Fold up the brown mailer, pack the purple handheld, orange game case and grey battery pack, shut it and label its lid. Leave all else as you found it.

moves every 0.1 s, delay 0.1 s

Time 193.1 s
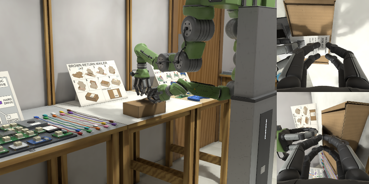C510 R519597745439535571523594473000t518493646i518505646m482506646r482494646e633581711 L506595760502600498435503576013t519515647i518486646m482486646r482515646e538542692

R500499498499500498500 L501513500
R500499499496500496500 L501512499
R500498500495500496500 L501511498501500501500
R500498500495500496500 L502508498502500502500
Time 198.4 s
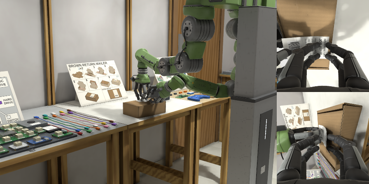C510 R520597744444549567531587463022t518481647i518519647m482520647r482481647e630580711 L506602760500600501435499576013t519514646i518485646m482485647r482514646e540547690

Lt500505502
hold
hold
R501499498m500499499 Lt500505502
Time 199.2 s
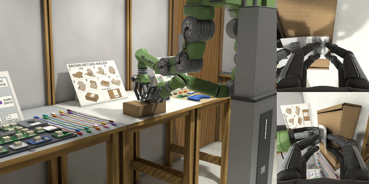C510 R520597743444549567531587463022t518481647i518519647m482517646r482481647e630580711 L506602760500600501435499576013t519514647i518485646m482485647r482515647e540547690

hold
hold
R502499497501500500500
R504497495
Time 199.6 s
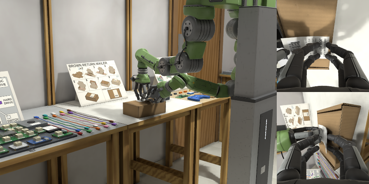C510 R520596743443549567532587463022t518481647i518519647m482519647r482481647e631580711 L506602760500600501435499576013t519514647i518485646m482485647r482515647e540547690

R506498493501500501500
R507499493
R509499490500500500500 Lr500502501
R510498488
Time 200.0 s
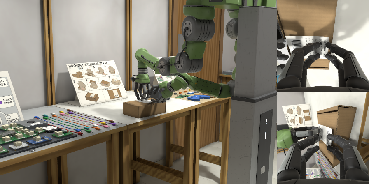C510 R523596740443547567531588464022t518481647i518519647m482519647r482481647e633580711 L506602760500600501435499576013t519515647i518485646m482485647r482515647e540547690

R507499491
Lt499505502
hold
hold
R507497493 L501498498500501500500
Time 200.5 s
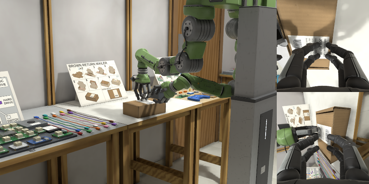C510 R525595737443548567531588464022t518481647i518519647m482519647r482481647e634580711 L506602760500600501435499576013t518514647i518485646m482485647r482515647e540547690

R515494488499500500500 L503491495
R525489496497499498500 L511489486500500501500t500502501r500501500
R534486510495498497500 L519493478t501497499r500499499
R538485521493498497500 L517502481500500500500t501496498r500498499
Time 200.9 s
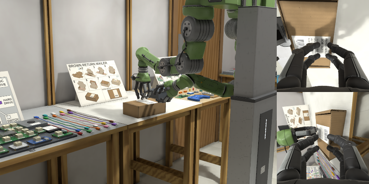C510 R531593735443550566532587462022t518481647i518519647m482519647r482481647e639579713 L508600758499600501436499576018t518519648i518485646m482485647r482516648e541548688

R538485527493497497500 L509508491
R535486530493497496500 L502511498
R532487530493498496500 L500509500
R526489523495499497500 L500498499
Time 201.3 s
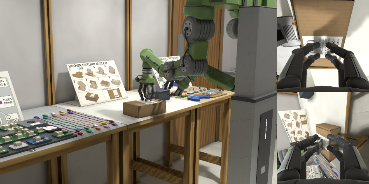C510 R547587745443559557538580455022t518481647i518519647m482519647r482481647e655575712 L512602753499600501436498576014t519515647i518485646m482485647r482515647e544551683

R519492515497499498500 L503490495
R510495506e503499493 L511489486e508497487
R504498501 L519494477
L516502481
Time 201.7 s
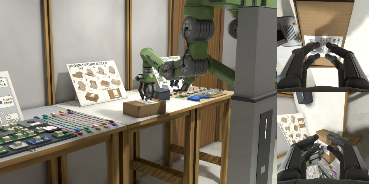C510 R555584752444564552542576451022t518481647i518519647m482519647r482481647e660573705 L514600751499600501436498576014t519515646i518485646m482485647r482514646e546551680

L508508490
L502511497
L500510500
L500505500
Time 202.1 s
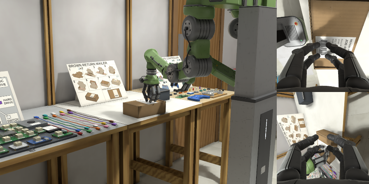C510 R555584752444564552542577451022t518481647i518519647m482519647r482481647e660573705 L518602745499600501436498576014t519515646i518485646m482485647r482514646e549553675

hold
L501503498m500501500r500502501
hold
Rt500498500i500502500m500502500r500498500 L501501498t500505501i500497500m500496500r500506501
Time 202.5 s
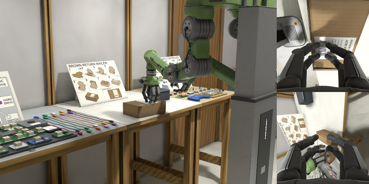C510 R555584752444564553542577451022t518481647i518519647m482519647r482481647e660573705 L518603746499600501435498576013t519514646i518485646m482485646r482513646e549554675

Rt500492500i500507500m500508500r500492500 L501490499t499512501i500491500m500489500r500513501
Rt500487500i500512500m500513500r500487500 L499476498t499519500i500486500m500485500r500520500
Rt500484500i500516500m500517500r500484500 L493465493t500518499i500483500m500483500r500519499
Rt500484500i500517500m500517500r500483500 L486464485501500499500t500515499i500482500m500483500r500516499
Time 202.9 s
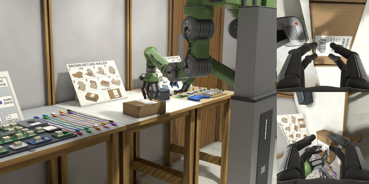C510 R555584753444564553542576451041t518471647i518528647m482528647r482472647e660573705 L517597745499600501436498576039t518530647i518475646m482474646r482528647e549552676

L474472474502500497500t500511500i500485500m500486500r500512500
L463483465502500496500
L458489460502500496500
L457490460502500496500
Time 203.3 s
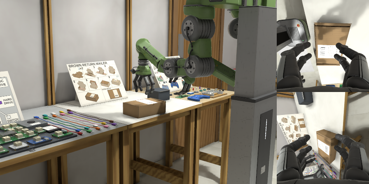C510 R555584752444564552542577451068t518458647i518542647m482542647r482458647e660573705 L505586734503600505435499576069t518543646i518458646m482458647r482542646e545546671

L458490460502500496500
L460489462502500496500
L467491468501500497500
L476493476501500498500
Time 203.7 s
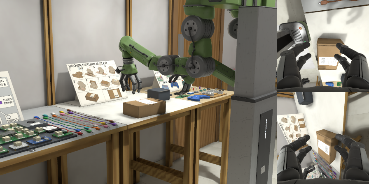C510 R555584752444564553542577451069t518458647i518542647m482542647r482458647e660573705 L487582718510599508435500576070t518543646i518457646m482458647r482543646e538542664

L487496487
L496498495
hold
hold
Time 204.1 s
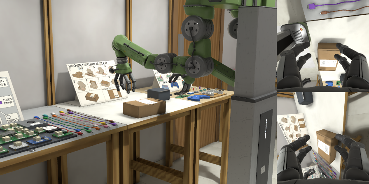C510 R555584752444564553542577451069t518458647i518542647m482542647r482458647e660573705 L482581714511599509435500576070t518543646i518457646m482458647r482543646e534540662

hold
hold
hold
hold
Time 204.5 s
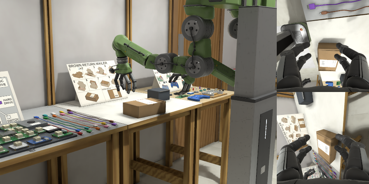C510 R555584752444564553542577451069t518458647i518542647m482542647r482458647e660573705 L483581714511599509435500576070t518543646i518457646m482458647r482543646e534540662

hold
hold
hold
hold
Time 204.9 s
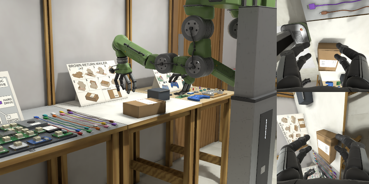C510 R555584752444564553542577451069t518458647i518542647m482542647r482458647e660573705 L483581714511599509435500576070t518543646i518457646m482458647r482543646e534540662

done
